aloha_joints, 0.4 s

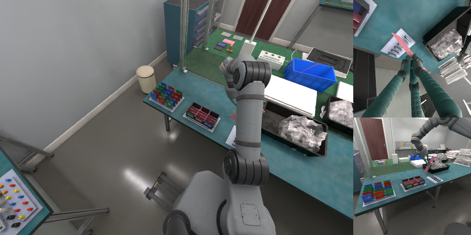R joints -29 -1 50 78 -57 88 108, 587 129 941, 0 -57 -82, 100 1 0, 7. Torso joints 764. Base. Camera -2 207 1584, 45 30 -84, 56 -83 0
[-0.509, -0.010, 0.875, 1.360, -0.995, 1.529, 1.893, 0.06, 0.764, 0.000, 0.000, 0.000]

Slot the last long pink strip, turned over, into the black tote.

[-0.506, -0.024, 0.798, 1.371, -0.658, 1.345, 1.858, 0.00, 0.764, 0.000, 0.000, 0.000]
